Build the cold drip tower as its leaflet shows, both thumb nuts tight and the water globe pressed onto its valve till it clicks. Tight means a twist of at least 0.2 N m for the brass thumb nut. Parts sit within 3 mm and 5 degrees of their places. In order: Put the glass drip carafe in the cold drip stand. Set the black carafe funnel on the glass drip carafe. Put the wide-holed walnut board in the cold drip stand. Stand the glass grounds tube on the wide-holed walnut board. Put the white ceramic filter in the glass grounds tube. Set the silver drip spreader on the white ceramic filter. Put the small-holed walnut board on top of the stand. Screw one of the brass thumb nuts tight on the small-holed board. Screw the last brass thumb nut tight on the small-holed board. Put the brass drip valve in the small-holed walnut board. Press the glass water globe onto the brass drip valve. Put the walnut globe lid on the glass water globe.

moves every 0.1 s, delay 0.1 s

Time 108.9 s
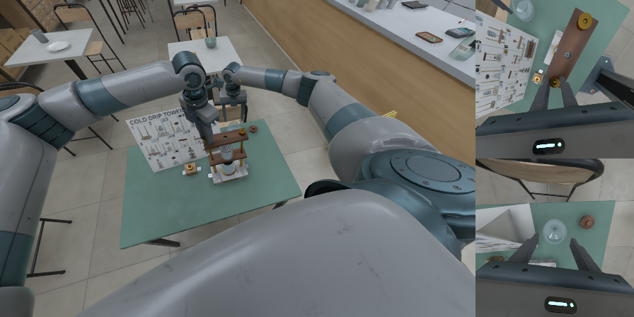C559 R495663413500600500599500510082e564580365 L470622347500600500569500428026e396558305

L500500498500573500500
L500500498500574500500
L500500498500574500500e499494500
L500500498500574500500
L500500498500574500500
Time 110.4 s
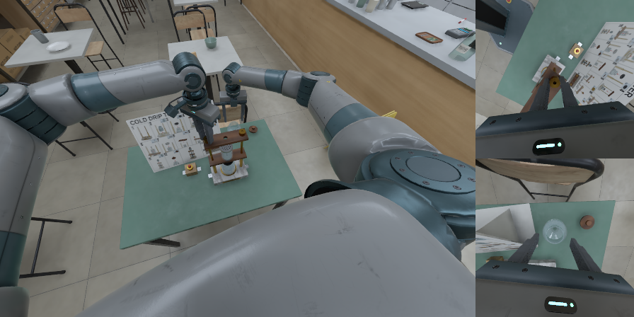C559 R495663413500600500599500510082e564580365 L470623347500600500420500560026e396553305

hold
hold
hold
hold
L500501498500500500510
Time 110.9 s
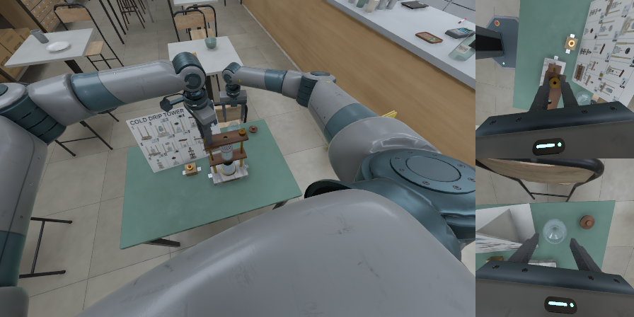C559 R495663413500600500599500510082e564580365 L470623347500600500438500579026e396553305

hold
hold
hold
L499498499500496500500
L499498499500477500500
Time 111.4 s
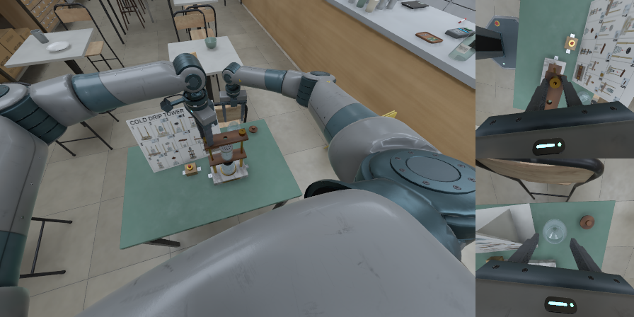C559 R495663413500600500599500510082e564580365 L470623347500600500439500579036e396553305

L499498499500455500500e500501500
L500499499500437500500
L500499499500429500500
L500499498500425500500
L499499498500424500500e500502500
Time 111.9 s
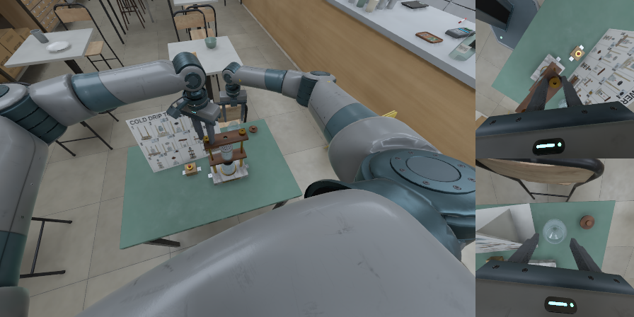C559 R495663413500600500599500510082e564580365 L470623347500600500406500534036e396554305

L499499498500424500500
L499499499500424501500
L500499499500424500500
L500499499500424500500
L500499498500424500500
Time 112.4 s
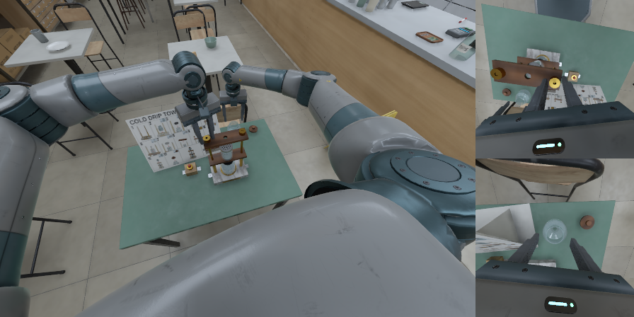C559 R495662413500600500599500510082e564580365 L470622347500600500422500437036e396554305

L499498498500424500500
L499498498500424501500e501505500
L499499499500424501500
L500499499500424500500
L500499499500424500500e501505500
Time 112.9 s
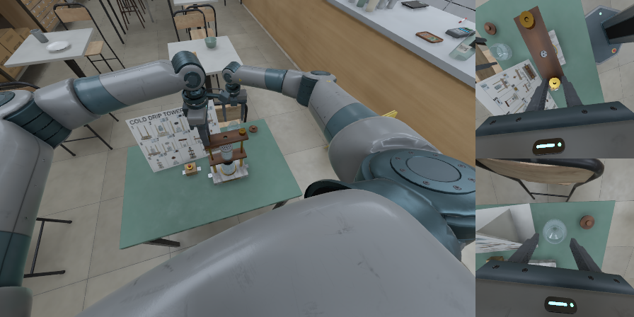C559 R495662413500600500599500510082e564580365 L470622347500600500514500401036e396557305

L500499498500423500500
L499499498500423500500
L500499498500424500500
L500499499500424500500e501505500
L500499499500424500500
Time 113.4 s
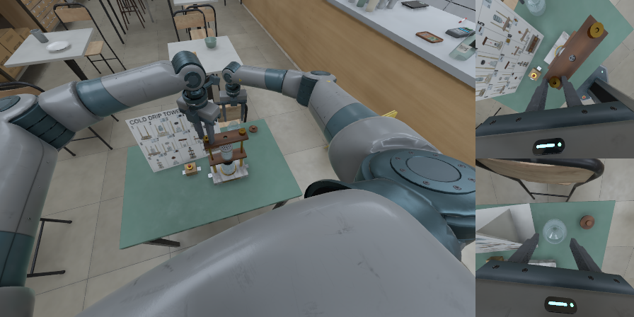C559 R495662413500600500599500510082e564580365 L470622347500600500592500461036e396559305

L499499499500424500500
L499499498500424500500
L499499498500424500500
L500499498500424500500
L500498498500424500500
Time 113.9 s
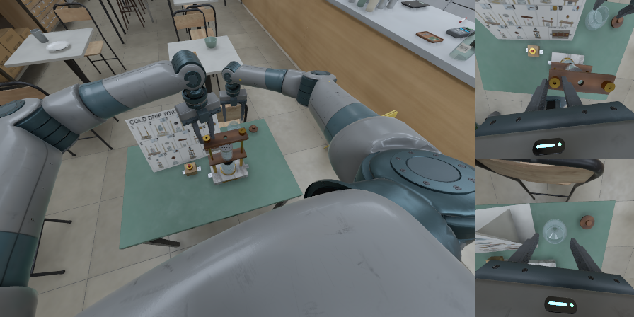C559 R495662413500600500599500510082e564580365 L470622347500600500581500559036e397561305

L500498499500424500500e501508499
L500499499501427500500
L499499499501446500500
hold
L500499498500487500500
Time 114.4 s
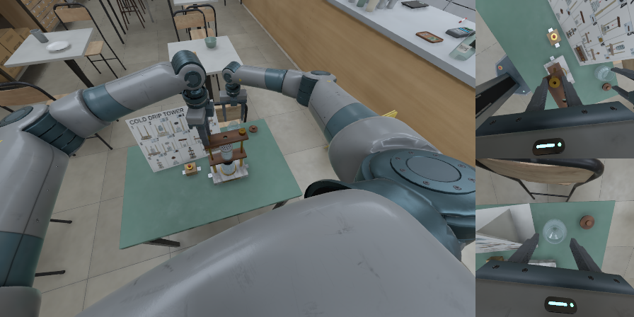C559 R495662413500600500599500510082e564580365 L470622347500600500497500600036e397565305

L500499498500495500474
hold
hold
hold
L500499498500504500500
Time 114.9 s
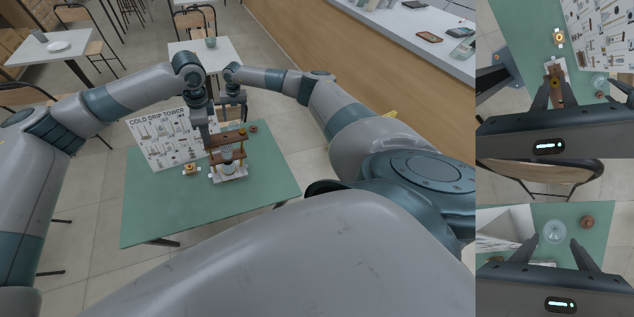C559 R495662413500600500599500510082e564580365 L470622347500600500485500599026e397565305

L500499498500523500500
L500499498500545500500
L500499498500563500500
L500499499500571500500
L500499499500574500500e499491501
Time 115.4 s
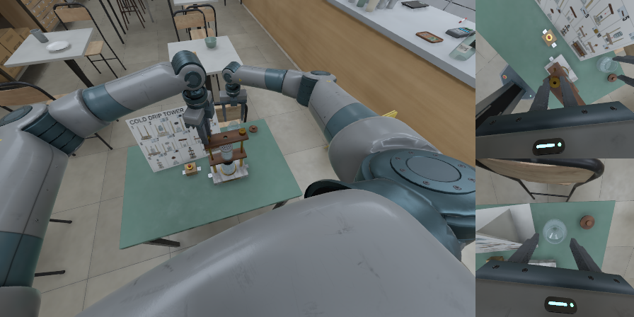C559 R495662413500600500599500510082e564580365 L470622347500600500531500595026e397564305

L500499499500575500500
L500499499500575500500
L500499499500575500500
L500499499500576500500e500492501
L500499499500576500500
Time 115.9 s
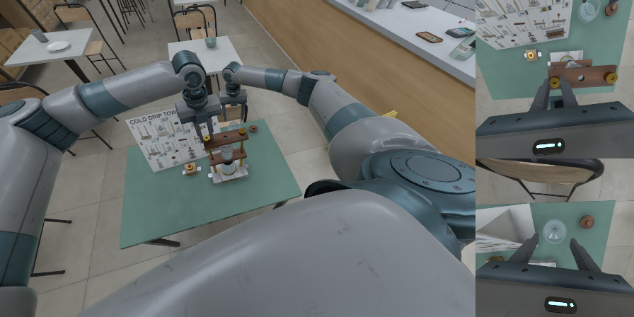C559 R495662413500600500599500510082e564580365 L470622347500600500597500525026e397561305

L500499499500576500500
L500499499500575500500
L500499499500575500500e500492501
L500499499500576500500
L500499499500576500500
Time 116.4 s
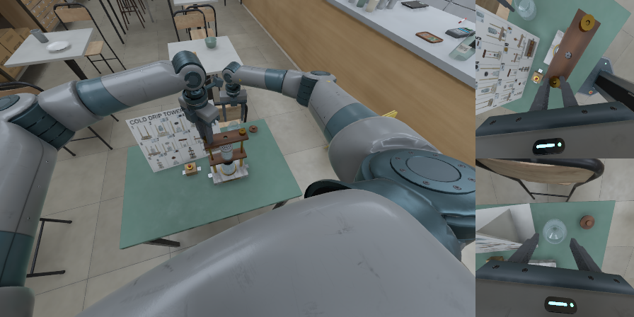C559 R495663413500600500599500510082e564580365 L470622347500600500572500430026e397558305

L500499498500576500500
L500499498500576500500
L500499498500576500500
L500499498500576500500e501495501
L500499498500575500500
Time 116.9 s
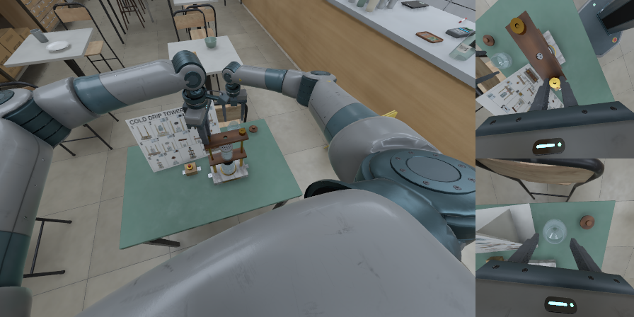C559 R495662413500600500599500510082e564580365 L470622347500600500477500403026e396556305

L500499498500575500500
L500499498500575500500
L500499498500576500500
L500499498500576500500e501494501
L500499498500576500500
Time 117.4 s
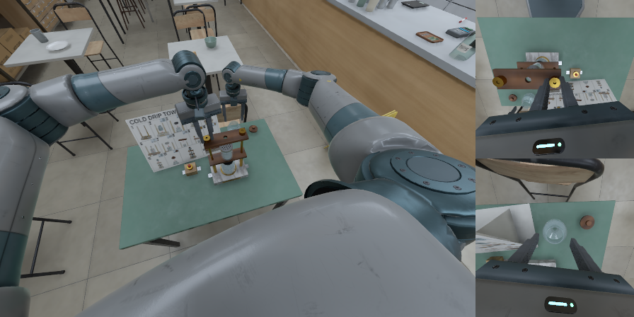C559 R495662413500600500599500510082e564580365 L470622347500600500405500468026e396554305

L500499498500576500500
L500499498500576500500
L500499498500573500500
L500499498500557500500
L500499498500538500510
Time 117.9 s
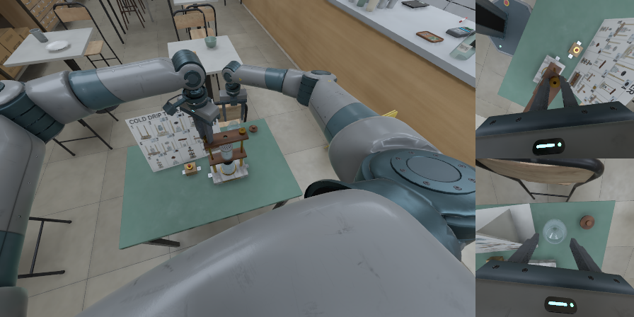C559 R495662413500600500599500510082e564580365 L470622347500600500422500563026e396552305

L500499498500520500500
hold
L499499499
hold
hold
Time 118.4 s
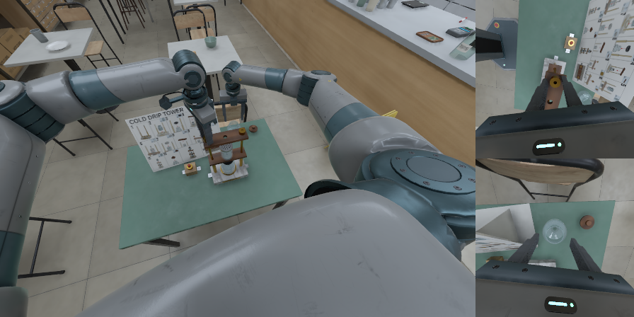C559 R495662413500600500599500510082e564580365 L470622347500600500440500580036e396552306

hold
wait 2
L499499499500477500500e502499501
L499499499500454500500
L500499499500435500500
L500500498500428500500
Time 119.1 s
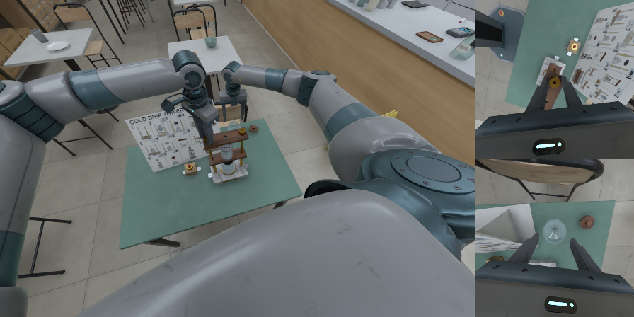C559 R495662413500600500599500510082e564580365 L470622347500600500421500561036e396552306

L500499498500425500500
L500499498500424500500e500502500
L499499498500424500500
L499499498500424500500
L499499499500423500500
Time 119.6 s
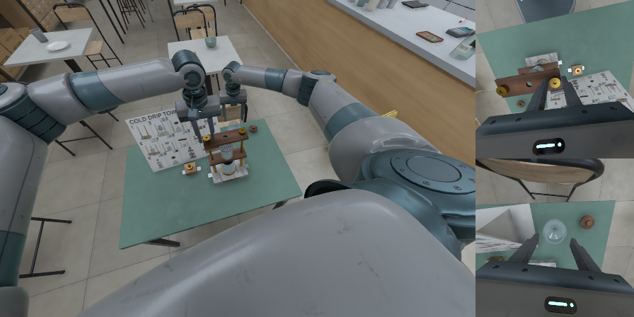C559 R495662413500600500599500510082e564580365 L470622347500600500406500466036e396553305

L500499499500423500500
L500500499500423501500
L500499498500424501500
L500499498500424501500
L500499498500424500500e501504500
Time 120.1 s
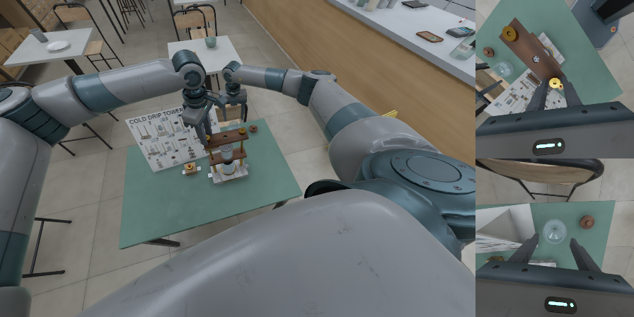C559 R495662413500600500599500510082e564580365 L470622347500600500482500402036e396555305

L500499498500423500500
L499499499500423500500
L499499499500423500500
L499499499500424500500
L500499498500424500500
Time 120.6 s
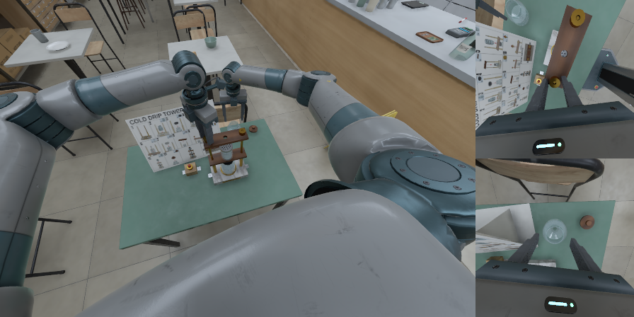C559 R495662413500600500599500510082e564580365 L470622347500600500575500434036e396558305

L500499498500424500500e501505500
L500499498500423500500
L499499499500423500500
L499499499500423500500
L499499499500424500500
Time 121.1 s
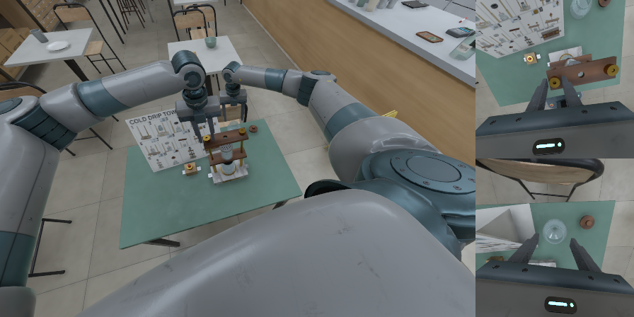C559 R495662413500600500599500510082e564580365 L470622347500600500595500531036e396560305

L500499498500424500500
L500499498500424500500
L500499498500423500500e501508499
L500500498500427500500
L499499499500446500500
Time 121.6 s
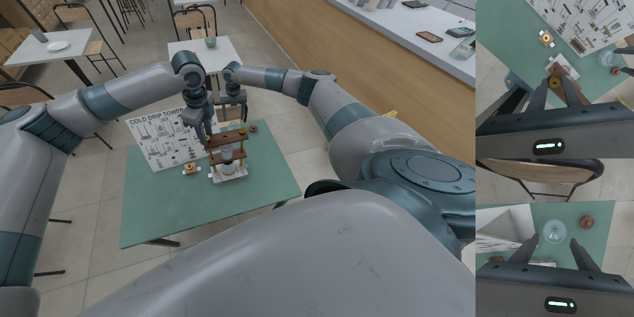C559 R495662413500600500599500510082e564580365 L470622347500600500522500598036e397564305

hold
L499499499
L500499498500495500475
hold
L500499498
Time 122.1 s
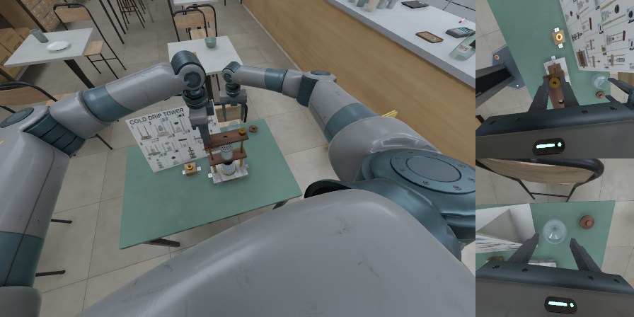C559 R495662413500600500599500510082e564580365 L470622347500600500485500599027e397565305

hold
L500499499501504500500
L500499499501523500500
L500499499500545500500
L500499499500562500500
L500499498501571500500
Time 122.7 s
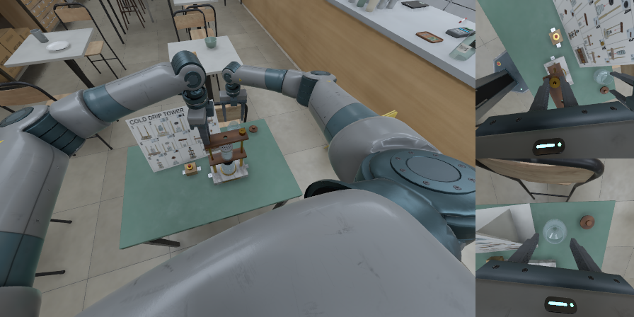C559 R495662413500600500599500510082e564580365 L470622347500600500504500600027e397565305

L500499498501574500500e499491501
L500499498500575500500
L500499498500575500500
L500499498500576500500
L500499498500576500500e500493501
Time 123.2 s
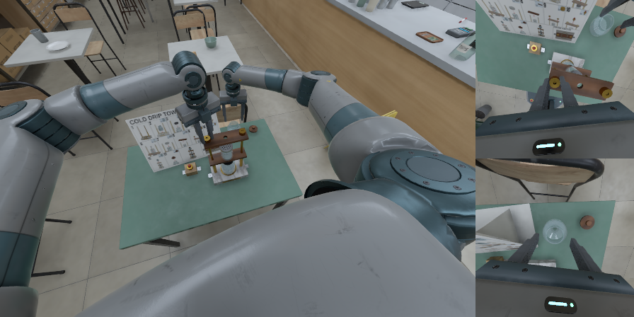C559 R495662413500600500599500510082e564580365 L470622347500600500585500553027e397561305

L500499498500576500500
L500499498500576500500
L500499498500576500500e500492501
L500499498500576500500
L500499498500575500500
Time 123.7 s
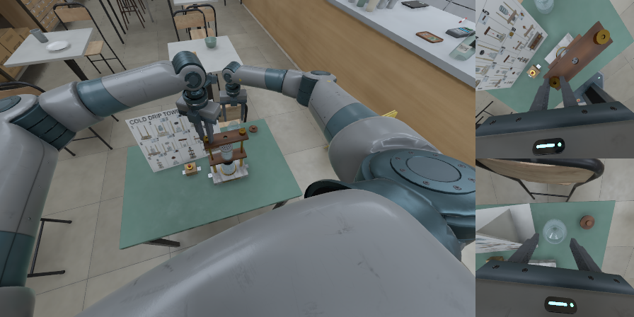C559 R495662413500600500599500510082e564580365 L470622347500600500589500455027e397559305

L500499498500575500500
L500499498500575500500
L500499498500576500500
L500499498500576500500e501494501
L500499498500576500500
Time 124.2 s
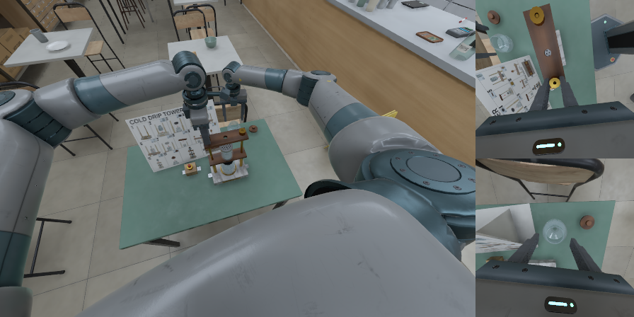C559 R495662413500600500599500510082e564580365 L470622347500600500508500400027e396556305

L500499498500576500500
L500499498500576500500
L500499498500576500500
L500499499500576500500
L500499499500575500500e501494501
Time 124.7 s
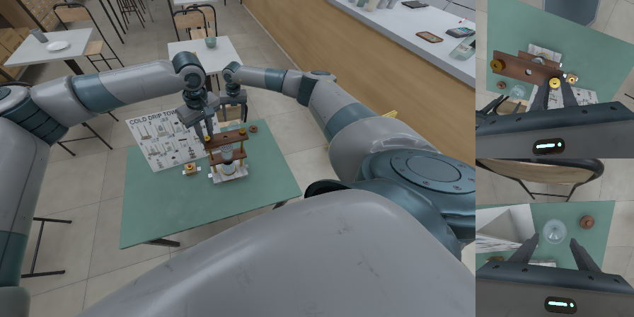C559 R495662413500600500599500510082e564580365 L470622347500600500419500441027e396554305

L500499499500575500500
L500499499500575500500
L500499499500576500500
L500499499500573500500
L500499499500557500500
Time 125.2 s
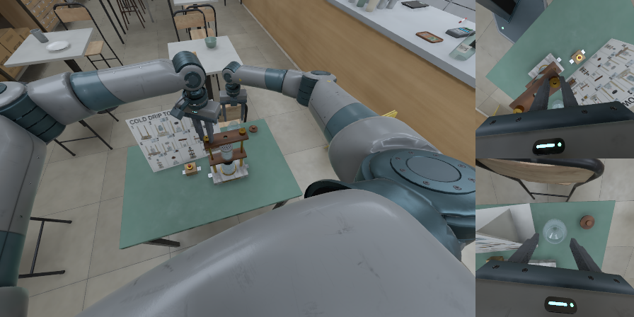C559 R495662413500600500599500510082e564580365 L470622347500600500408500538027e396553306

L500499499500538500510
L500499499500520500509
hold
hold
hold
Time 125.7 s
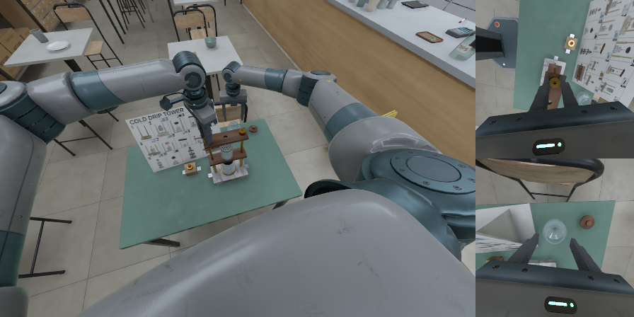C559 R495662413500600500599500510082e564580365 L470622347500600500440500580027e396552306

hold
L499499498
hold
hold
hold
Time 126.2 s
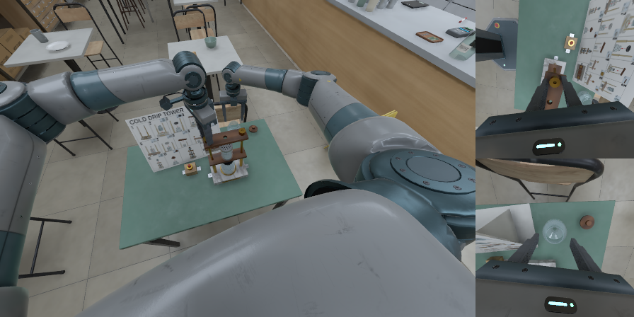C559 R495662413500600500599500510082e564580365 L470622347500600500440500580036e396552306

hold
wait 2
L500499499501477500500
L500499499501454500500e500500500
L499499498500436500500
L499499498500428500500
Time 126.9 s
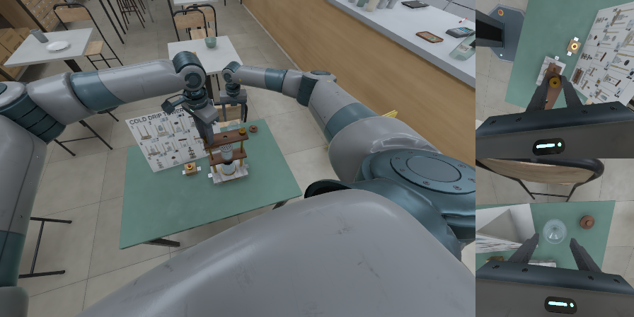C559 R495662413500600500599500510082e564580365 L470622347500600500421500561036e396553306

L499499498500425500500
L500499499500424500500
L500500499500424500500e501505500
L500500499500424500500
L500499498500423500500
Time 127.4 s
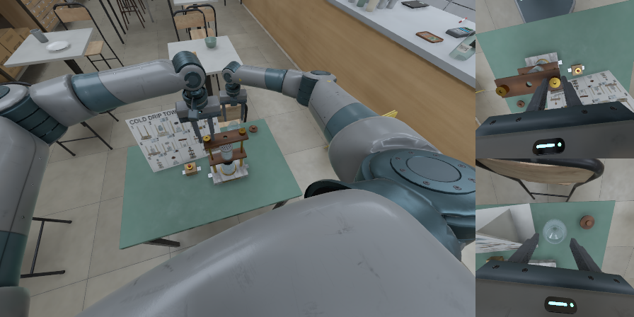C559 R495662413500600500599500510082e564580365 L470623347500600500406500466036e396554305

L500499498500423500500
L499499498500423500500e502504501
L499499499500424500500
L499499499500424500500
L500499499500424500500
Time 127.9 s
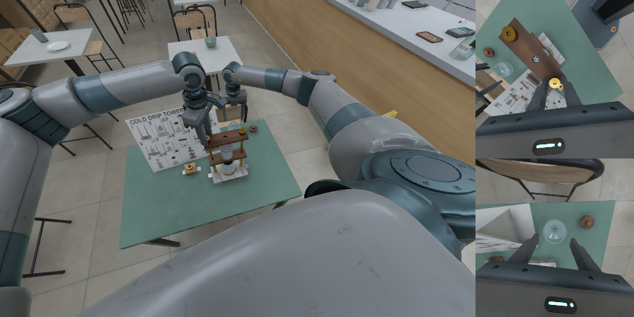C559 R495662413500600500599500510082e564580365 L470622347500600500482500402036e396555305

L500499498500423500500
L500499498500423500500e503505501
L500499498500423500500
L499499498500424500500
L499499498500424500500
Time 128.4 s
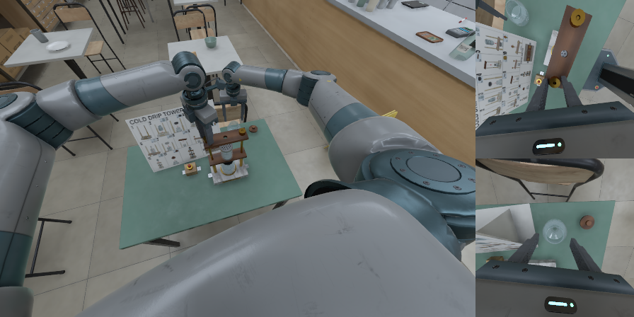C559 R495662413500600500599500510082e564580365 L470622347500600500575500434036e396558305

L499499499500424500500
L500499499500423500500e502507500
L500500499500423500500
L500499498500423500500
L500499498500424500500
